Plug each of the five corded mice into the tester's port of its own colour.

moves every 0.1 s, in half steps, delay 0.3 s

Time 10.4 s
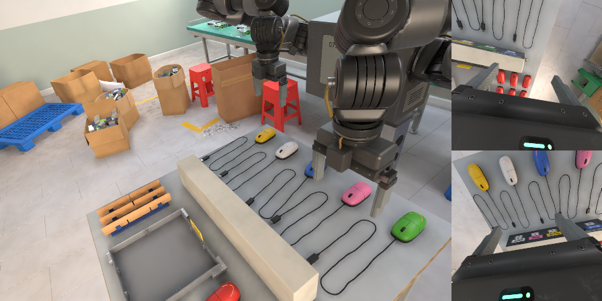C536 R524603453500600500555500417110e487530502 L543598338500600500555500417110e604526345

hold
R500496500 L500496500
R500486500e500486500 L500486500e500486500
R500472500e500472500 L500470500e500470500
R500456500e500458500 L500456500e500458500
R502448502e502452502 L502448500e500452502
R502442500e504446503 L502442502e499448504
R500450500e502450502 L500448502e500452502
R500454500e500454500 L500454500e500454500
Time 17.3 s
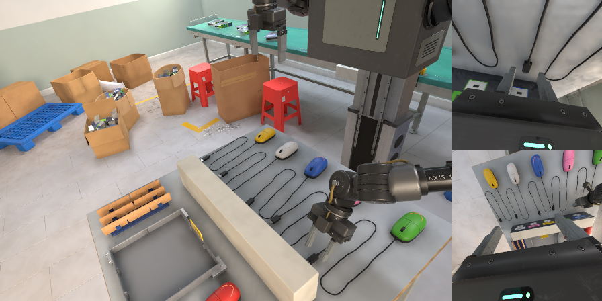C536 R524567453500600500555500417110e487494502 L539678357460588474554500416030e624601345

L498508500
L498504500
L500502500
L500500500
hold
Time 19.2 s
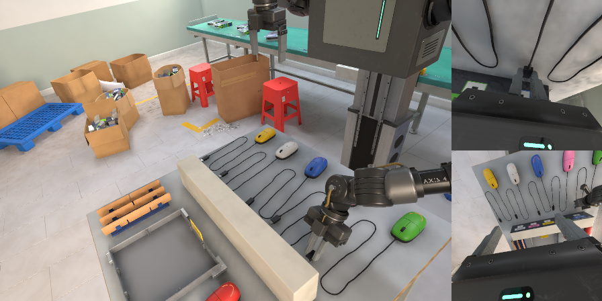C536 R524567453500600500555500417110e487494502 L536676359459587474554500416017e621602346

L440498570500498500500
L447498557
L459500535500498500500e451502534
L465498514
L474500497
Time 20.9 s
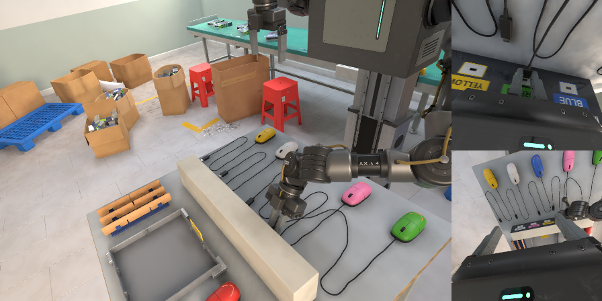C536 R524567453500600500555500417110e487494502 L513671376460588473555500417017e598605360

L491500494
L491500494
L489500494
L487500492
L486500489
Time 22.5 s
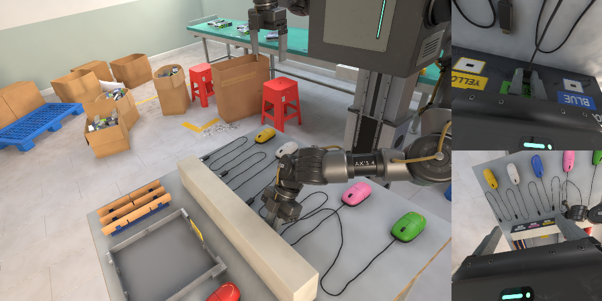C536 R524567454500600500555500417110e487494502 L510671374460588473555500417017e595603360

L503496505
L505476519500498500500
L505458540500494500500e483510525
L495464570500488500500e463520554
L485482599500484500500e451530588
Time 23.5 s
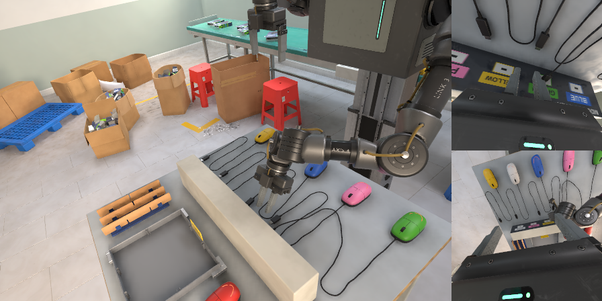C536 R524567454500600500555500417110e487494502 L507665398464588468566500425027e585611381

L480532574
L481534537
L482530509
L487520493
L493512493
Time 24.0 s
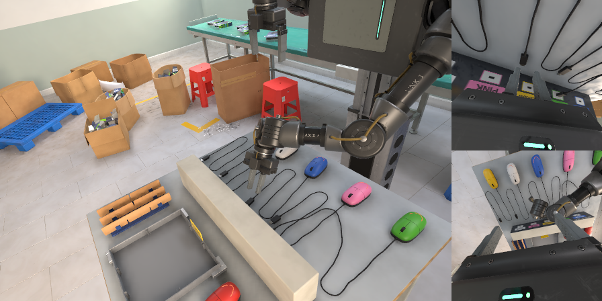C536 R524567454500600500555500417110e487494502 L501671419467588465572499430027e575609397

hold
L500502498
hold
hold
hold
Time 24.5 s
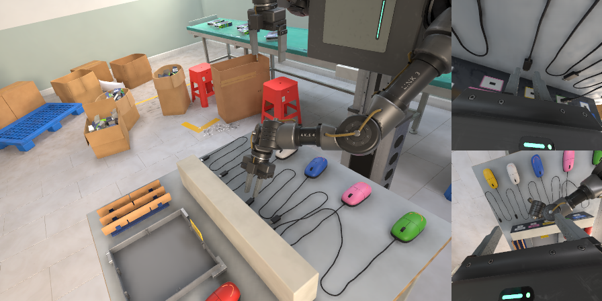C536 R524567454500600500555500417110e487494502 L499674418467588465572500430027e574607396

L497518495e490490498
L491534492
L492534490
L493522495
L496512497
L498506500
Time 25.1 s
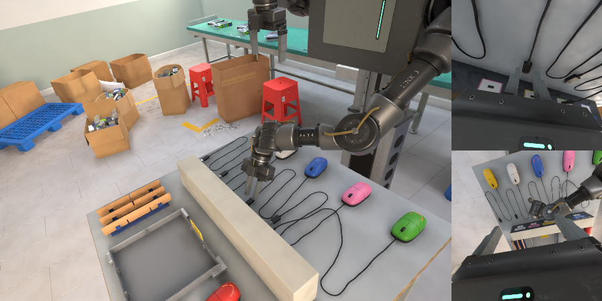C536 R524567454500600500555500417110e487494502 L499678417467588465572499430027e572606395

hold
hold
hold
L500502500500500500473
hold
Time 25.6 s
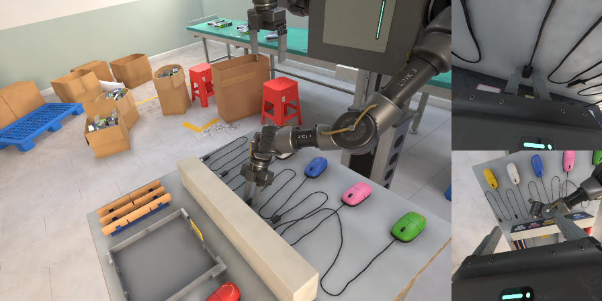C536 R524567454500600500555500417110e487494502 L498681416467588465572500430027e571605396

hold
hold
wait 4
L505466495
L511432486
L523418464500502500500e531516467
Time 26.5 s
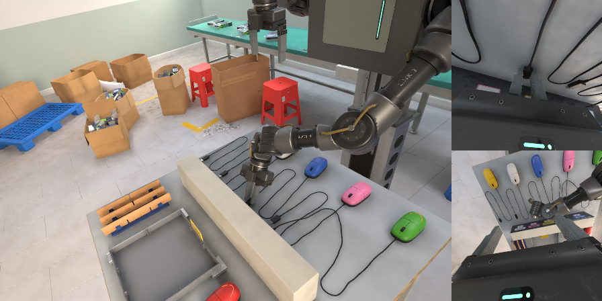C536 R524567454500600500555500417110e487494502 L498681416467588465572500430017e571605396

L536432438500506498500e544524461
L549456414500508500500
L556482399498510500500e576534433
L561496391498512500500
L563500390498514500500
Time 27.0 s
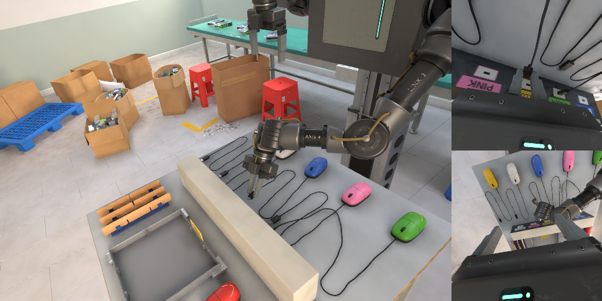C536 R524567454500600500555500417110e487494502 L502668410466588467570500429017e577608390

L563498392500514500500
L563500392500514500500
L560502395500512500500e581470403
L560506397500510500500e584464408
L557518401500508500500e586464423
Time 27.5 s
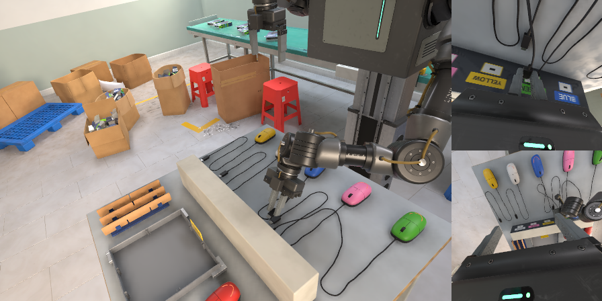C536 R524567453500600500555500417110e487494502 L517665385462588470562500422017e597613370

L549532412
L529530430500502500500
L507520452
L489508471
L483502485
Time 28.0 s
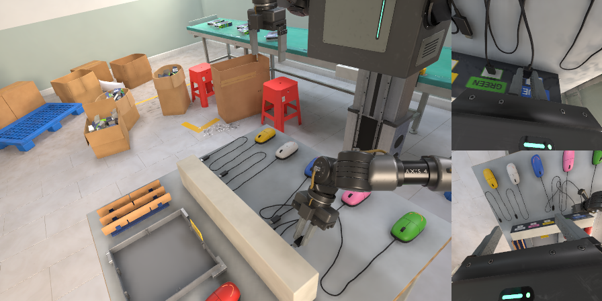C536 R524567453500600500555500417110e487494502 L532670359460588473556500417017e620604349

L483500491
L489500494
L494500497
hold
hold
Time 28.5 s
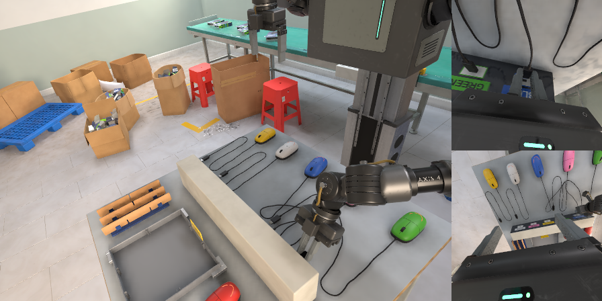C536 R524567454500600500555500417110e487494502 L530671353460588473555500417017e619603348

hold
L498500498
L495500495
L491500494
L491500494
L491500494
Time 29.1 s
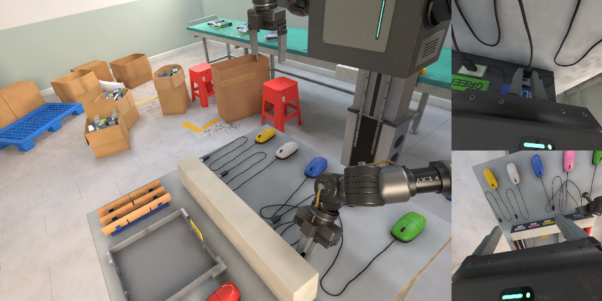C536 R524567454500600500555500417110e487494502 L529671352460588473555500417017e618603348

L491500494
L487500492
L485500491
L484500489
L482500488
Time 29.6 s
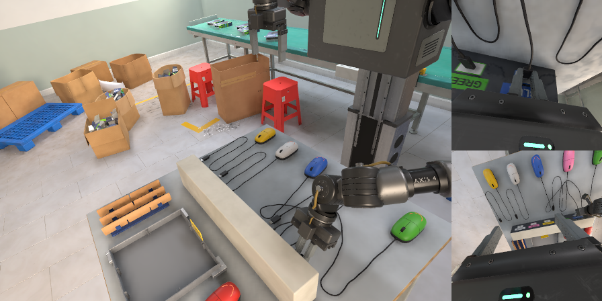C536 R524567454500600500555500417110e487494502 L527671351461588473555500417017e616603349

L484500489
hold
hold
hold
L495500495
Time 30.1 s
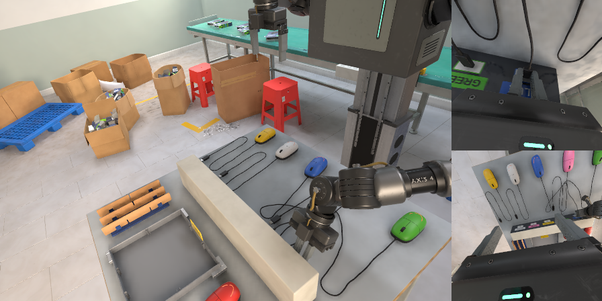C536 R525567454500600500555500417110e487494502 L526671350461588474555500417017e615603349

L500500500499500504515
L500500500500500502510
hold
hold
R500500500500500500460 L502494502
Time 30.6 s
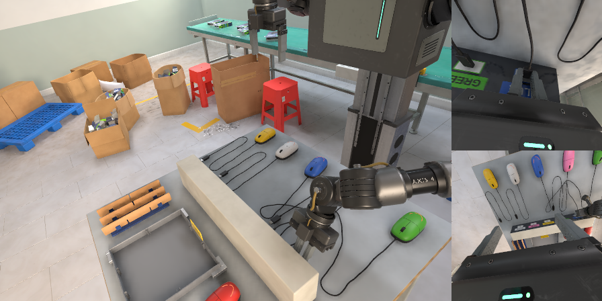C536 R524567453500600500555500417110e487494502 L526671350460588474555500417017e616603349

R500500500500500500460 L511472504e506490489
R500500500500500500460 L527450507500500500516
R502500500500500500460 L554444504
R502500500500500500460 L581452503500500500528
R502498500500500500460 L593460501
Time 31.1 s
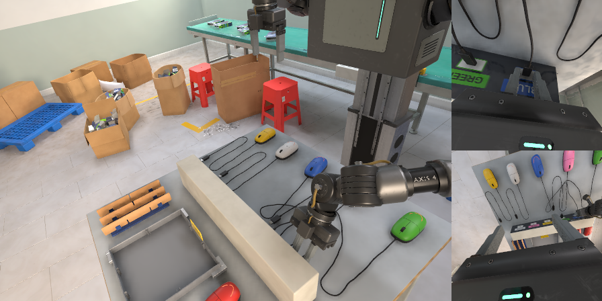C536 R524567453500600500555500417085e487494502 L528666351460588474555500417027e617601347

R502498500500500500471 L587466500500500500511
L571476499
L549484499
L527492499
hold
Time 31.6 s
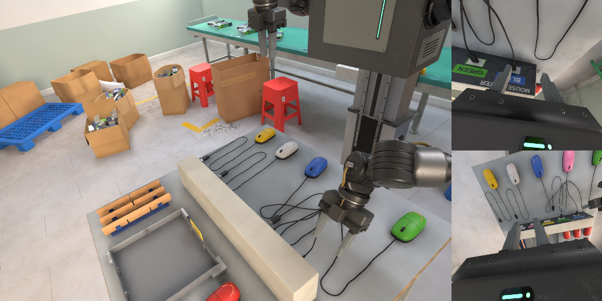C536 R524567453500600500555500417027e487494502 L547657352459587474555500417060e632598342

hold
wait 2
R501502496498502500500
R502504490496506499500
R505508483494512497500
R507512475493518495500
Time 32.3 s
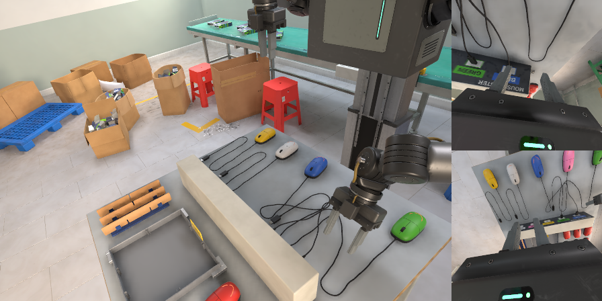C536 R524567453500600500555500417027e487495502 L551656351460588474555500417060e634597341

R511516465491522492500
R512518457490526490500
R515518452488532490500
R517520444484540487500
R520522439483544483500
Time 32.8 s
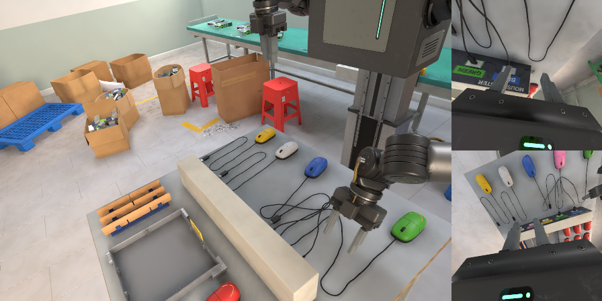C536 R526570447504600494543493410027e485499499 L551656351460588474555500417060e634597341

R523524431484550479500
R524526425484556475500
R525526419484562468500e487568473
R526524415484568464500e487574473
R525524413485572461500e489580473
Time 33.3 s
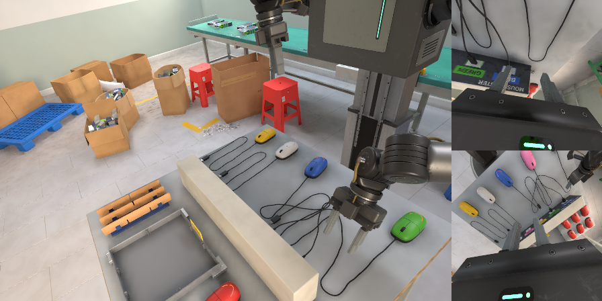C536 R531575433513597479506478403027e483509493 L551656351460588474555500417060e634597341

R523522411486576455500
R521522408487582449500
R517522408490586443500
R513522409493588438500
R507524410495590432500
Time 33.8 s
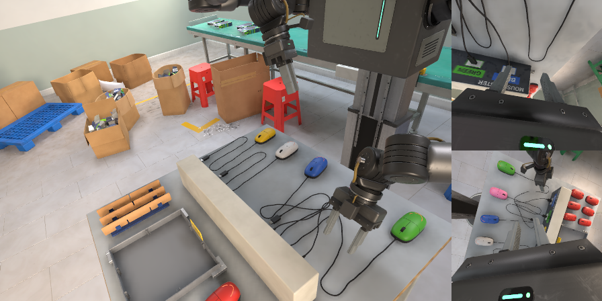C536 R537581411525587457443477421027e481528486 L551656351460588474555500417060e634597341

R500526413495594428500
R493528417498596422500
R487532426499596418500
R480538433501598417500
R473546440502598415500
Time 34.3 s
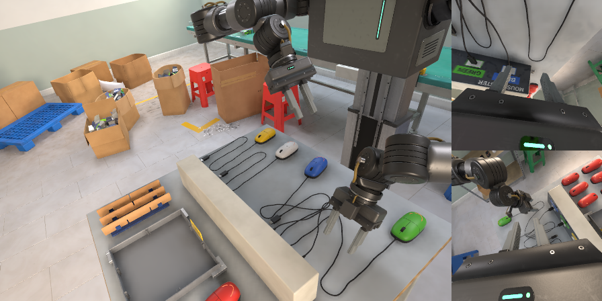C536 R539587389526570434404522485027e483551481 L551656351460588474555500417060e634597341

R467554447502598413500e536598494
R463562458501598411500e538598501
R463568471500598413500e542592502
R462578485502598415500e546590505
R462582495501596419500e550584503
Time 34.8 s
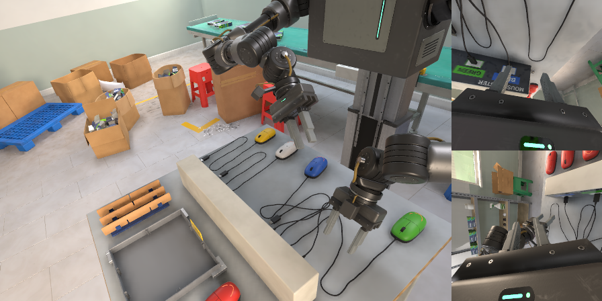C536 R533598374510558419460577550027e491575479 L551656351460588474555500417060e634597341

R465590504501596421500e551582508
R469592514500594427500e553576510
R475594526498592433500e553570512
R481596535500590437500e553566512
R486596540499588443500e553560512
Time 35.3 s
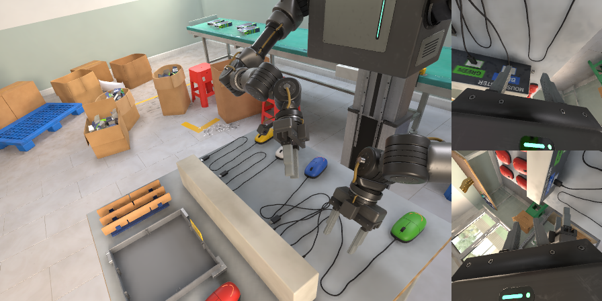C536 R524618371486561422560568542027e503595481 L551656351460588474555500417060e634597341

R494590544499582449500e553552512
R499588551500578455500e550548514
R503580551501572462500e546540513
R508576552502568466500e545536510
R511566549501562472500e541530510
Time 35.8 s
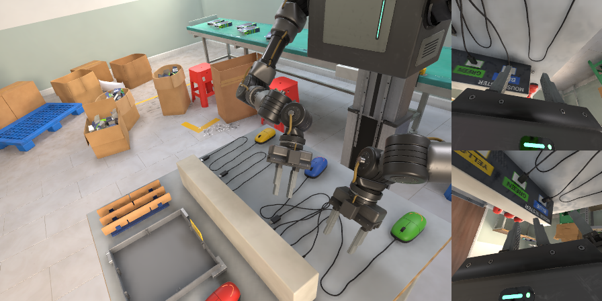C536 R521639379469572438595530487027e513608483 L551656351460588474555500417060e634597341

R513560549502556476500e537528509
R512550545503550482500
R513542539503542486500
R513534531502534488500
R510526524502524490500
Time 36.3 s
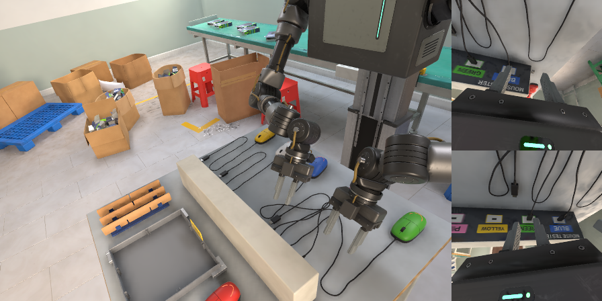C536 R522657391462583460577505436027e524616486 L551656351460588474555500417060e634597341

R507516518501516494500
R504510511500510498500
hold
hold
hold
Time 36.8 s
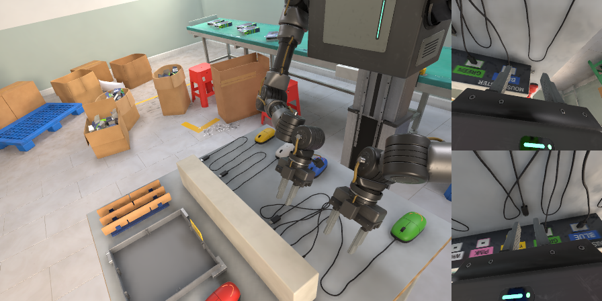C536 R525665399460588472557500418027e530621489 L551656351460588474555500417060e634597341

R485522491
R471544482
R462560477500502500500
R466558477e485478471
R478544486e490482478
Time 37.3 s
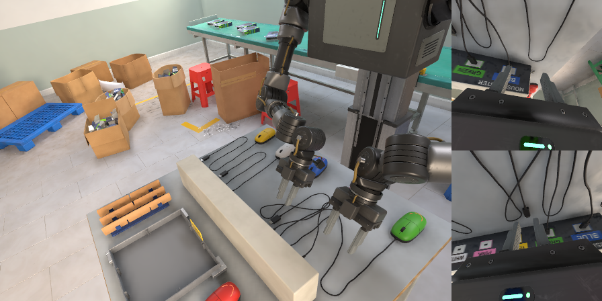C536 R523669398460588473556500417027e528619487 L551656351460588474555500417060e634597341

R489528494
R496514497
R500508500
R500504500
R500502500
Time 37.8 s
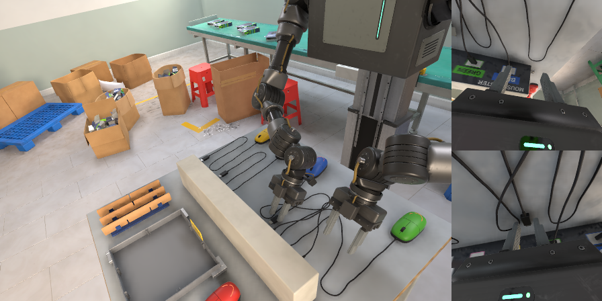C536 R517679394460588474555500417027e526616483 L551656351460588474555500417060e634597341

hold
R502500500500500500473
hold
hold
hold
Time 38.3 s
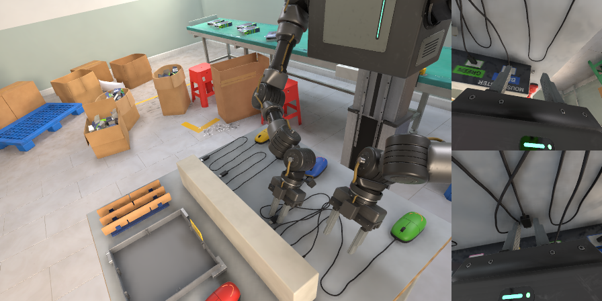C536 R517680394460588473555500417027e526615483 L551656351460588474555500417060e634597341

hold
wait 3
R494472509
R484448521
R463444544
R441460564
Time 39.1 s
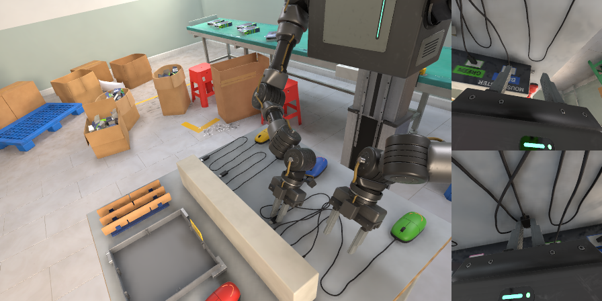C536 R517680394460588473555500417017e526616483 L551656351460588474555500417060e634597341

R429480576
R424492581
R424500581
R426500580e480508572
R429500574e482504566
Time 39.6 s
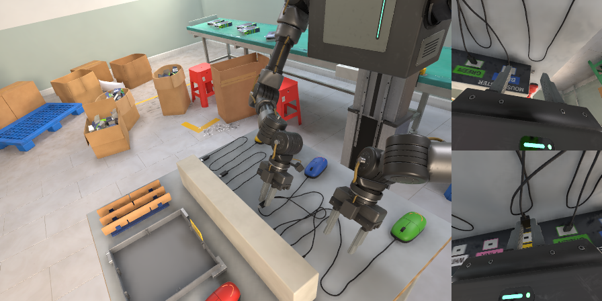C536 R506670407460588473555500417017e521620500 L551656351460588474555500417060e634597341

R436500567e485502556
R448500541
R458500519
R470500498 L500500500
R479500492
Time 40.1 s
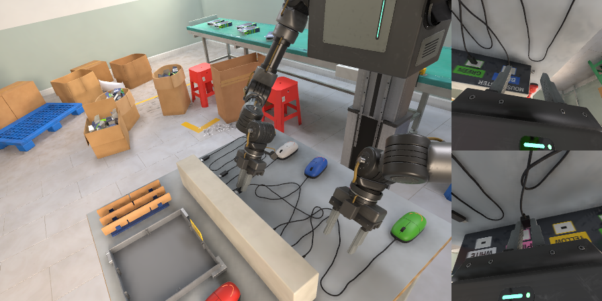C536 R488670425460588473555500417017e517622515 L551656351460588474555500417060e634597341

R486500489
R489500492
hold
R498498498
hold
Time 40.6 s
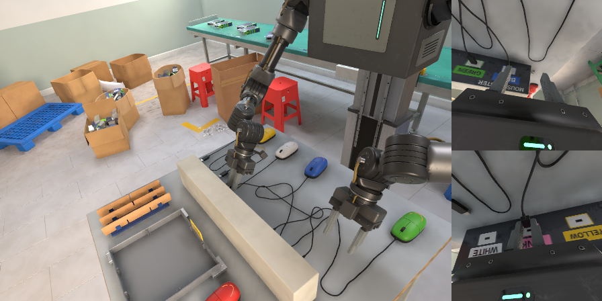C536 R482670425460588473555500417017e515620513 L551656351460588474555500417060e634597341

hold
hold
R498500500
R494500497
R491500494
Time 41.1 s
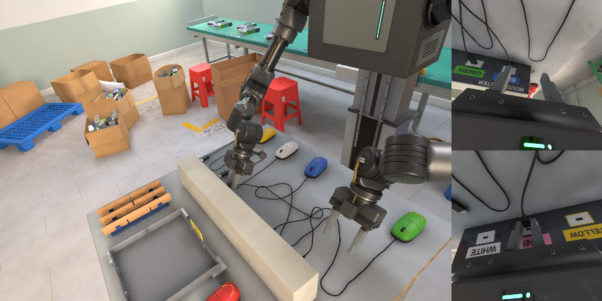C536 R481670424460588473555500417017e514620513 L551656351460588474555500417060e634597341

R491500492
R491500494
R491500494
R489500494
R487500492
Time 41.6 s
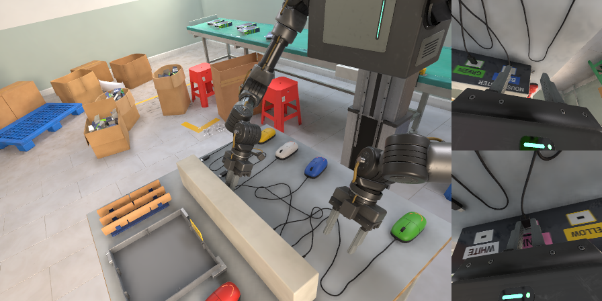C536 R480670423460588474555500417017e514619511 L551656351460588474555500417060e634597341

R483498491
R484498489
R484500489
hold
R489498494498500502500
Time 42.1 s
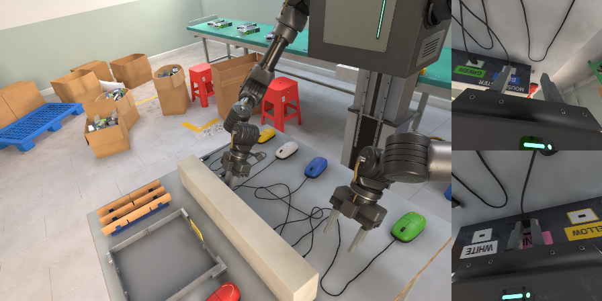C536 R478670422461588474555500417017e513618509 L551656352460588474555500417060e634597341

hold
hold
R494500497
R498500500498500502515
R500500500498500502510
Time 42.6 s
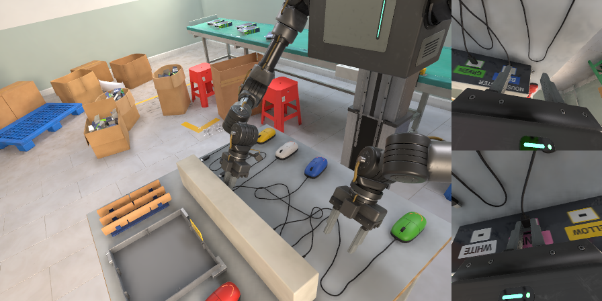C536 R478670422461588474555500417017e513618509 L551656352460588474555500417060e634597341

hold
hold
R501494504
R507476516
R510460532500498500500
